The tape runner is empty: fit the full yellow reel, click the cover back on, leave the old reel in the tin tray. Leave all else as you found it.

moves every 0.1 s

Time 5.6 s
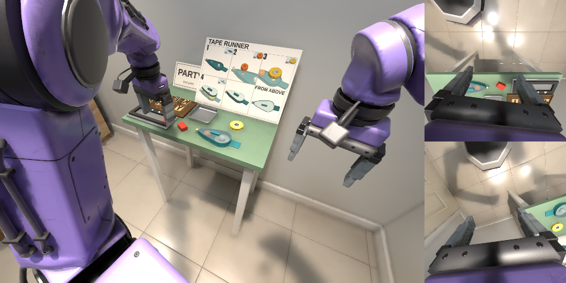C545 R554575306500600500420500559094e593529233 L459584361500600500419500559094e470508281

hold
B502500503
B507500512
B514500526
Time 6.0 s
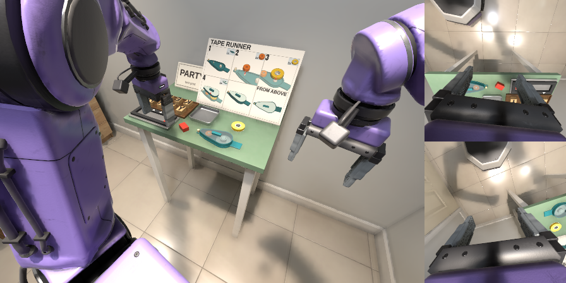C545 R554575306500600500420500559094e593529233 L459584361500600500419500559094e470508281

R500501502 L500501501 B522501539
L499501502 B529501551
R499501502 B534502560
L499501501 B539502569
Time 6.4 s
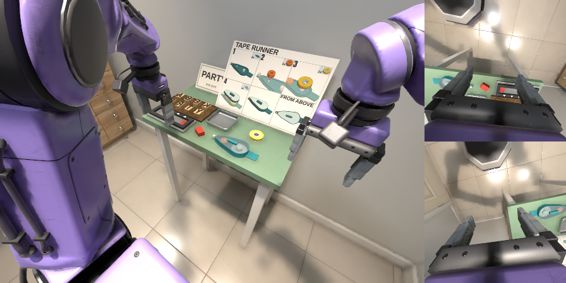C545 R554575306500600500420500559094e592529229 L458584361500600500419500559094e470508280

B542503575
R499500501 L499501500 B545503579
B546504581
L499500500 B546503580
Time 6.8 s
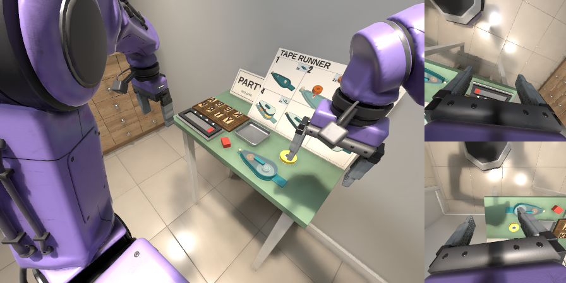C545 R553575306500600500420500559094e593529233 L458584361500600500419500559094e469508281

B544503577
B542503572
B538503567
B533502557
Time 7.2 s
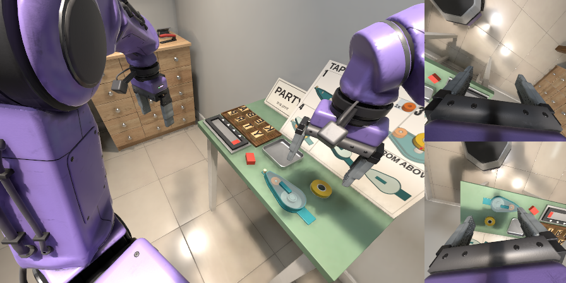C545 R553575306500600500420500559094e593529233 L458584361500600500419500559094e469508280

B526502546
L500499499 B520501534
R500499498 B513501522
R501499498 L501499499
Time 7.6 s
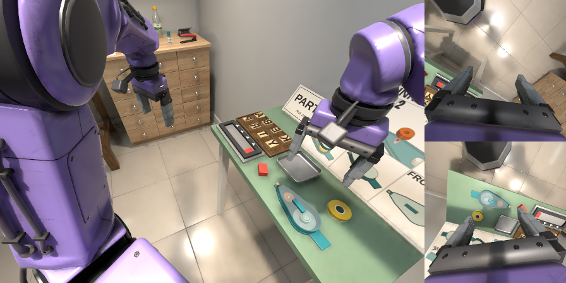C545 R554575306500600500420500559094e593529232 L458585361500600500419500559094e470508280

L502499499
hold
hold
hold
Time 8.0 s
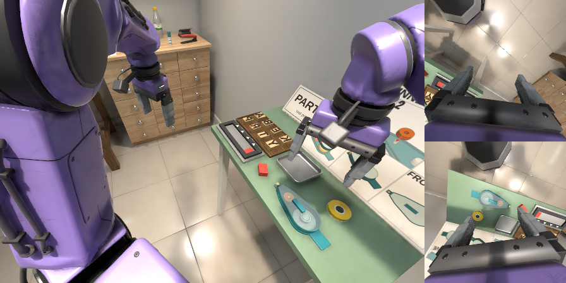C545 R554575306500600500420500559094e593529233 L459584361500600500419500559094e470508281

hold
R502505497502503501500 L516501496500512500500e508501495
R505509492503506503460 L535502491500523500460e515502490
R508516488505508504460 L557504486500533500460e523504485
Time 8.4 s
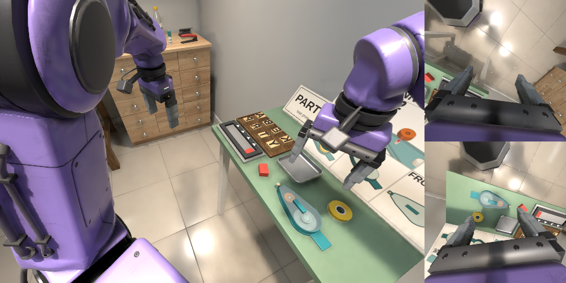C545 R555576305499600502422498562076e596529231 L465585360500600500428500570079e472508280

R512520485505509505460 L572506483500536500460e526506483
R513523483506509505460 L580507482500538500488e526507483
R512523483506509505460 L583508481500538500500e523507485
R511524483505509504477 L584508480500538500500e516505490
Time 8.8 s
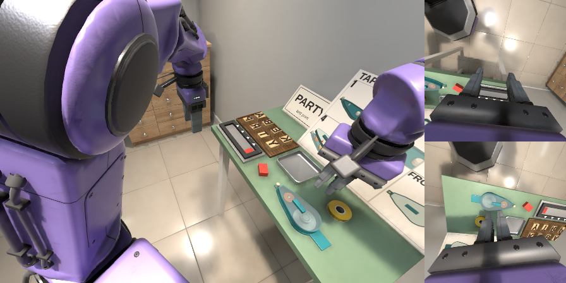C545 R558583301494600508428490568012e604534225 L485587356500600500457500590052e480510275

R512525483505509504500 L585508479500538500500e506502498
R512525484505509504500 L585508477499538499500e493498509
R511526485505509505500 L585508475499538499500e486497520
R510526486505509505500 L583508471499538499500e485498526
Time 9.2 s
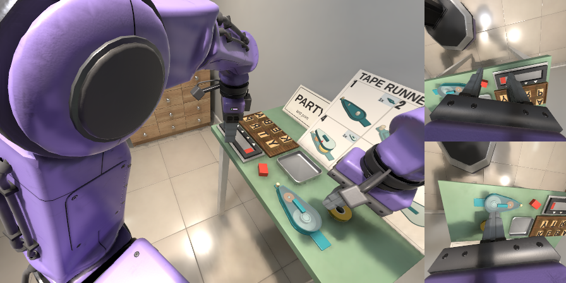C545 R562592295490598515436482575000e612539217 L515590348499600500502500600052e480510276

R509527487505509505500 L580508466500538498500e493501525
R509528487506509504500 L575509458500538498500e497502521
R509528488506509504500 L568511449500538498500e500503517
R509529488506509504500 L556514438500538499500e499501510
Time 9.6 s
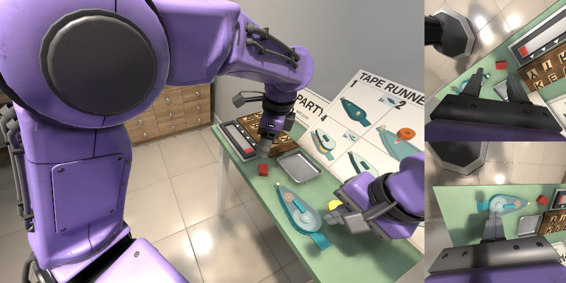C545 R565600291488597522445475580000e617546210 L539593335499600500543501590052e479511283

R509529489505509504500 L545518431500538499500e498501507
R508529489505509504500 L540526431500538499500e504503508
R508528489505509505500 L539533436500538499500e512508514
R507525491506509505500 L538536451499538499500e518514523
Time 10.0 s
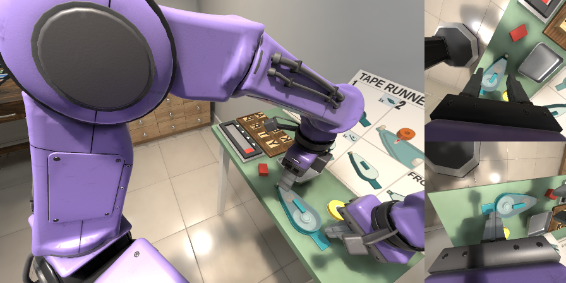C545 R568609289486595528453469583000e622552203 L550600317499600501572500569052e481512285

R506520494505509504500 L533534466499536499500e521517524
R503513496504506503500 L523523482499526499500
R501506498 L512512492
L504504498500506499500
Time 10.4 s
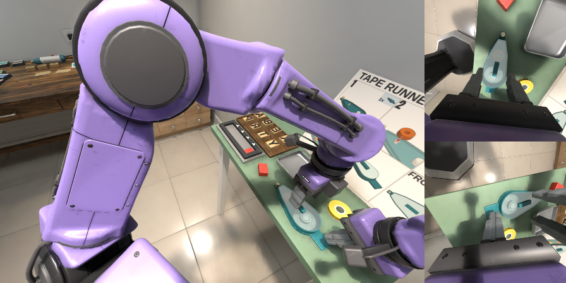C545 R569614287484593534461463584000e623556198 L559609308499600500591501543052e486516291

L501501499
hold
hold
R497512506 L500512501
R495523510500501500500 L500522501500501500500
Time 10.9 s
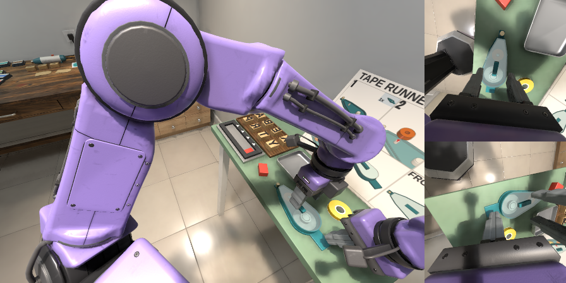C545 R569614287484593534461462584000e623557198 L559609308500600500591500542052e486517291

R495528510 L500528501
R498525507 L500525501
R499518503 L500517500
R499514500 L500509499
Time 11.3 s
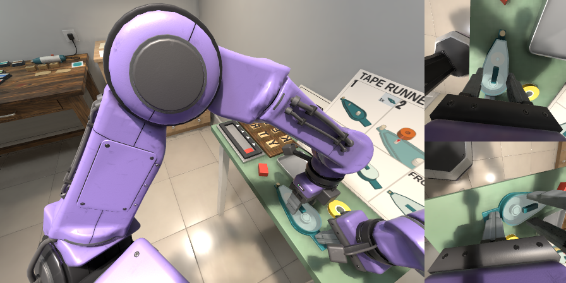C545 R568622289484593534462463585000e623558202 L559618308500600500591500541052e489519293

L500504500
R499508499
hold
L500501501500500500460
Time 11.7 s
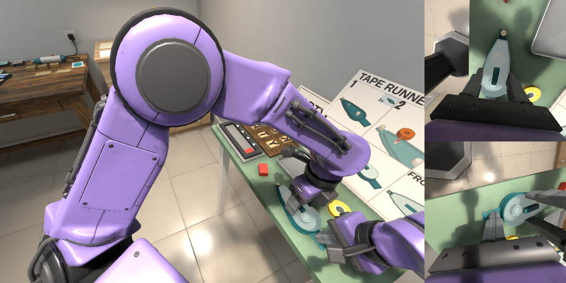C545 R568623290485592535462462584000e624559202 L560619308500600500591500541052e490519293

L500500500500500500460
R499508500 L500500500500500500469
R499508499
L500499500
L500495500
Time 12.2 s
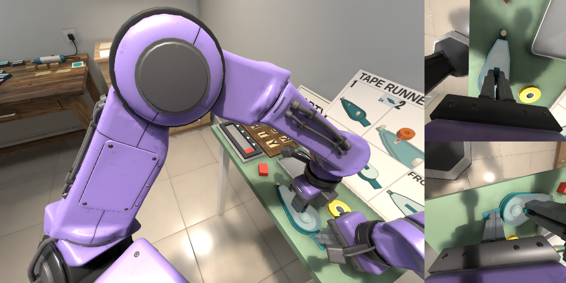C545 R568623290485592535462462584000e624559202 L559619308500600500591500541011e490519293

R499508500 L500489501
L500481501
R499506500 L499475502
R499497500 L496477511
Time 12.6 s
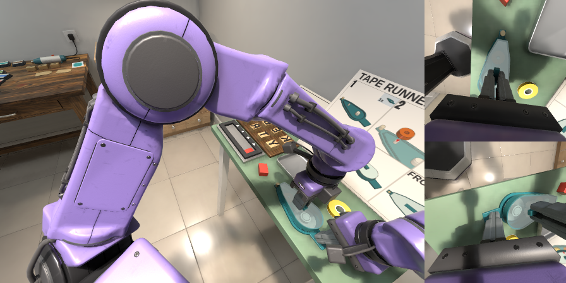C545 R568623290485592535462462584000e624559203 L559615308500600500591500541011e488518293

R499486500498500500500 L492480522
R498477504494500498500 L485485537
R496472508490500495540 L478489549
R493478514486500494540 L474493557
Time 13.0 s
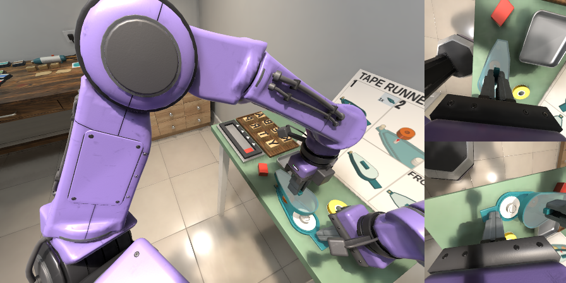C545 R567617291486594530462466586003e622555205 L555608317500600500591500541011e483517297

R491484519485500493538 L472495562
R490492523484500493500 L473495563
R490497523484500493500 L472495563
R490500520484500493500 L472494563
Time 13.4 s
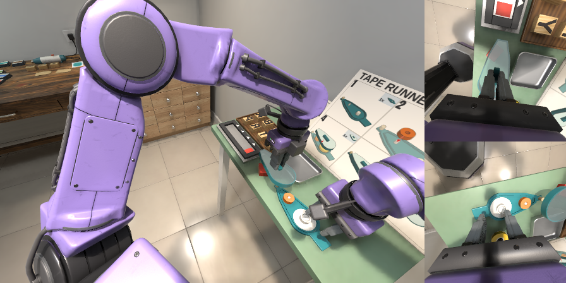C545 R565614297494599514460485590041e615547221 L547607336500600500591500541011e476519305

R492501516485500493500 L472494563
R495501510489500495500 L472494563
L473495560
R499500501 L480496543
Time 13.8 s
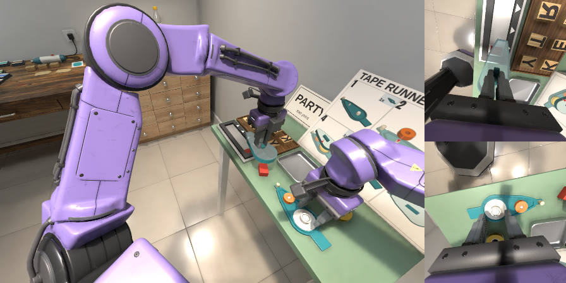C545 R563614301500600500459500591041e608544231 L538605356500600500591500541011e472522313

L489498524
hold
L499499502
hold
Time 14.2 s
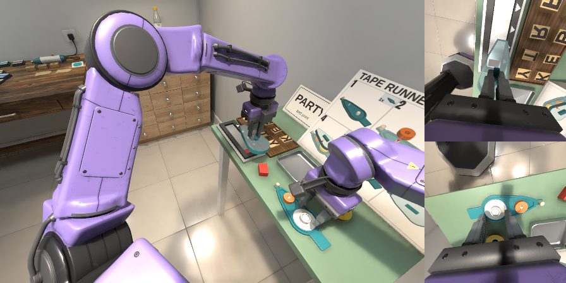C545 R562614301500600500459500591041e608544232 L535604363500600500591500541011e470524315

hold
R500511500
R500521500
R501526500
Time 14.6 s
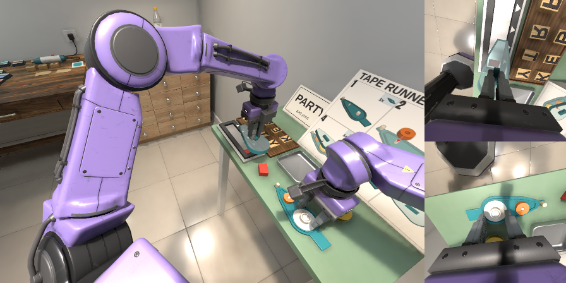C545 R563617301500600500459500591041e608545232 L535604362500600500591500541011e470524315

R500523500
R500515500
hold
hold
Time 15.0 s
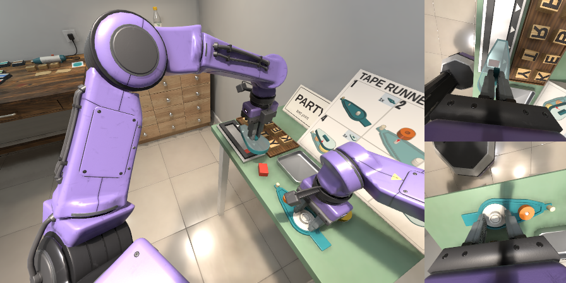C545 R563622301500600500459500591041e609548234 L535604362500600500591500541011e470524315

R500500499501499500460
hold
hold
R500500500500500500500
R500499500
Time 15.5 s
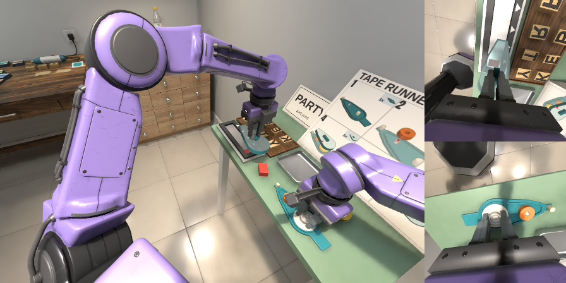C545 R563622301500600500458500591025e609548233 L535604362500600500591500541011e470524315

R500493501
R500485501
R500477503
R502474507
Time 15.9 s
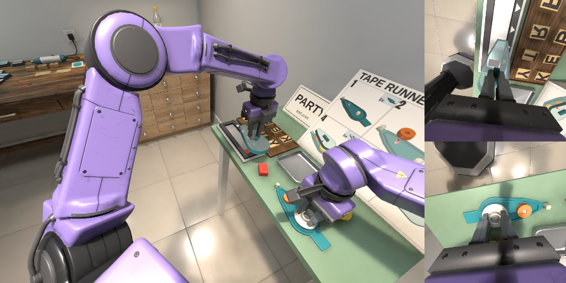C545 R563619301500600500459500591025e608546233 L535604362500600500591500541011e470524315

R506480524
R510489542
R513497556
R515501563
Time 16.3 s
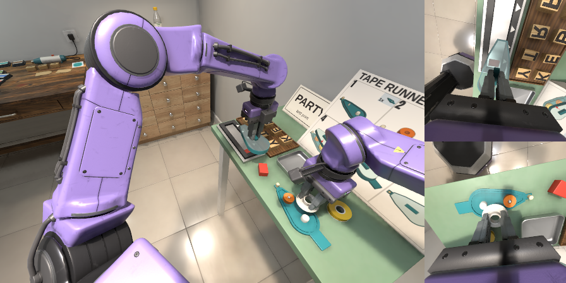C545 R564614309500600500459500591025e604546239 L535604362500600500591500541011e470524315

R516502565
R516503565
R516503565
R516503562
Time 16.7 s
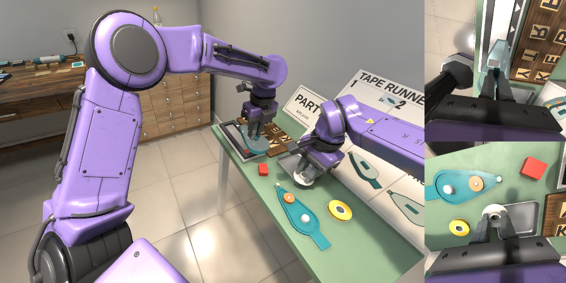C545 R570614332499600499459501591025e593551252 L535604362500600500591500541011e470524315

R511502545
R506501526
hold
hold
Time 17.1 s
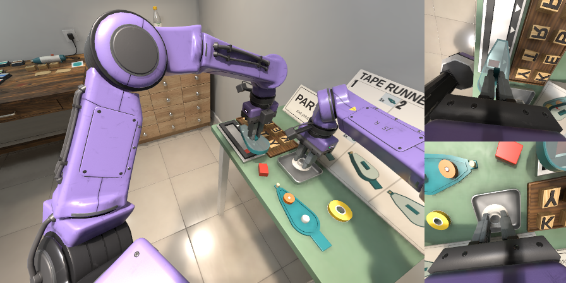C545 R573615343500600500459500591025e583557260 L535604362500600500591500541011e470524315

hold
hold
R500511500
R500521500
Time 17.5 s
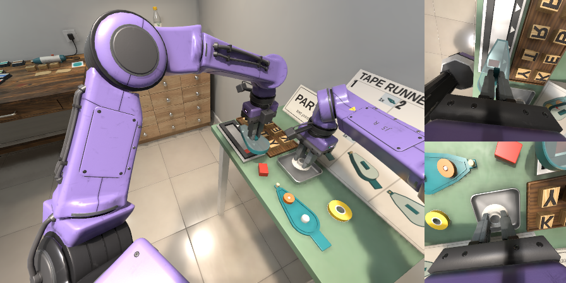C545 R573615343500600500458500591025e583557260 L535604362500600500591500541011e470524315

R500524499
R500520500
R500512500
hold
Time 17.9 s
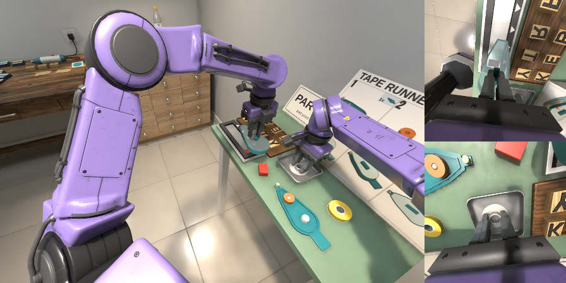C545 R572622343500600500459500591025e584560260 L535604362500600500591500541011e470524315

hold
hold
hold
R500500500500500500516
hold
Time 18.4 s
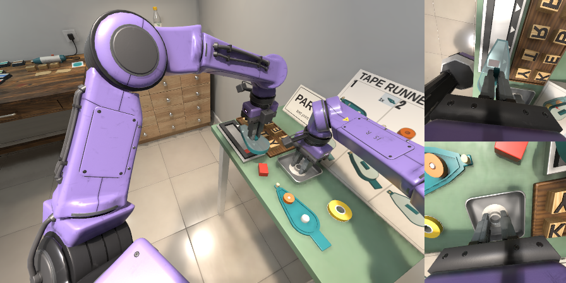C545 R573623343500600500459500591027e584560260 L535604362500600500591500541011e470524315

hold
hold
R500494499
R500484499
R502475495
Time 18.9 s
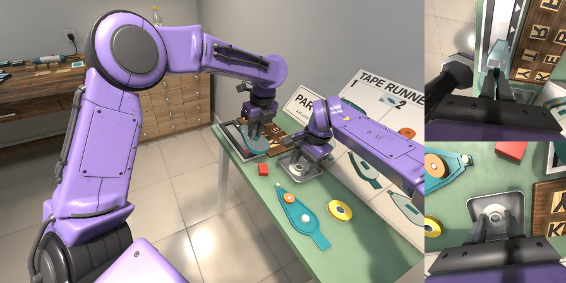C545 R573622343500600500459500591041e584560260 L535604362500600500591500541011e470524315

R506471487
R512477472500500500535
R520487456
R525496443
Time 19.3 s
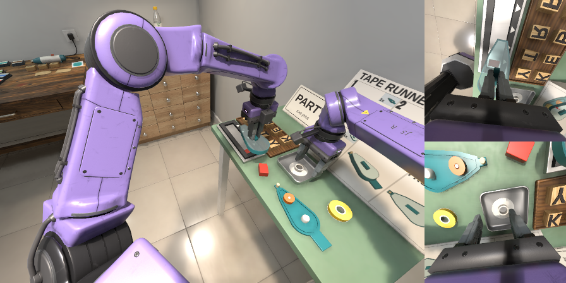C545 R576614337500600501458500591074e591553254 L535604362500600500591500541011e470524315

R528502435
R528504433
R528504432
R523504443
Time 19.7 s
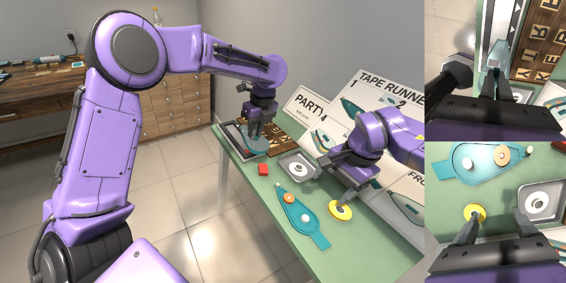C545 R585614317500600501458499591076e607548236 L535604362500600500591500541011e470524315

R515503462
hold
hold
hold
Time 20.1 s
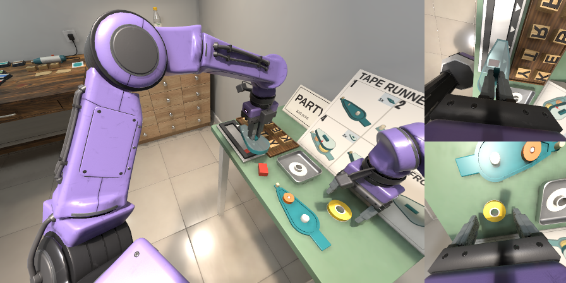C545 R588615307500600501458499591076e612548227 L535604362500600500591500541011e470524315

hold
R502510499
R502520499
R502525499
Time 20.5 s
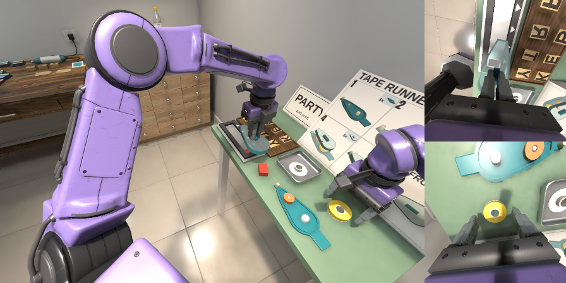C545 R589617307500600500458500591076e613549228 L535604362500600500591500541011e470524315

R501522499
R500514500
hold
hold
